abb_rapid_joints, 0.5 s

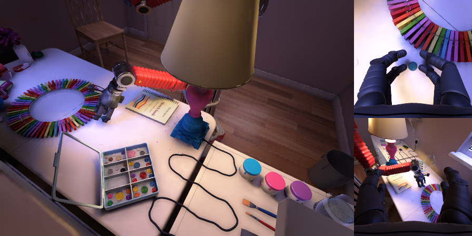R joints 57 31 -30 106 108 -77 42, 474 -27 1142, -9 93 -36, 96 17 21, 126, tips 18 -74 147, 18 74 147, -18 74 147, -18 -74 147. L joints 20 -9 10 98 -4 -81 76, 602 243 765, 54 -3 -84, -5 -100 0, 26, tips 18 21 146, 18 -21 146, -18 -21 146, -18 21 146. Torso joints 421. Camera 466 819 1336, -25 -63 -74, -96 28 8
T_ROB_R: MoveAbsJ [56.9,31.2,-29.6,105.8,108.4,-77.1,41.9], vmax, fine, tool0;
T_ROB_R: g_MoveTo 126.1;
T_ROB_R: Set_thumb [18.4,-73.8,146.7];
T_ROB_R: Set_index [18.4,73.6,146.7];
T_ROB_R: Set_middle [-18.4,73.6,146.7];
T_ROB_R: Set_ring [-18.4,-73.6,146.7];
T_ROB_L: MoveAbsJ [20.5,-8.8,9.6,98.5,-4.2,-81.3,76.4], vmax, fine, tool0;
T_ROB_L: g_MoveTo 26.4;
T_ROB_L: Set_thumb [18.4,21.0,146.3];
T_ROB_L: Set_index [18.4,-21.4,146.5];
T_ROB_L: Set_middle [-18.4,-21.3,146.3];
T_ROB_L: Set_ring [-18.4,21.3,146.2];
Set_torso [420.9];

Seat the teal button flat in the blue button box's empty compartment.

T_ROB_R: MoveAbsJ [57.0,31.1,-29.7,105.7,108.4,-77.2,41.8], vmax, fine, tool0;
T_ROB_L: MoveAbsJ [20.7,-8.8,9.6,97.6,-4.3,-80.8,76.5], vmax, fine, tool0;
T_ROB_L: g_MoveTo 14.5;
T_ROB_L: Set_thumb [18.4,14.6,146.3];
T_ROB_L: Set_index [18.4,-14.4,146.5];
T_ROB_L: Set_middle [-18.4,-15.8,146.1];
T_ROB_L: Set_ring [-18.4,15.7,146.1];
